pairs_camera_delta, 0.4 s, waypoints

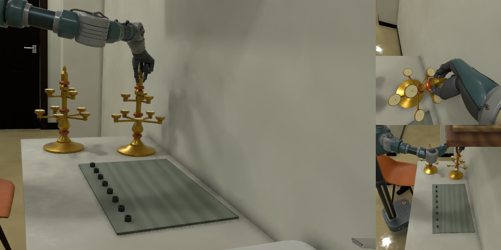R -205 -196 1713, -8 97 21, 36 -17 92, 21, tips 15 28 124, 24 64 125, 6 65 126, -10 40 63, -21 39 57. Base. Camera 495, 7 -98 -20

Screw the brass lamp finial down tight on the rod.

position x=+2 y=+0 z=+0 rotation rx=-3.4 ry=+42.8 rz=+9.6 grip=-14 thumb thumb_x=+2 thumb_y=+16 thumb_z=-4 index index_x=-1 index_y=-8 index_z=-2 middle middle_x=-1 middle_y=-9 middle_z=-3 ring ring_x=+0 ring_y=+0 ring_z=-5 little little_x=+0 little_y=+0 little_z=-3 | base forward=+0 left=+0 turn_left=+0.0
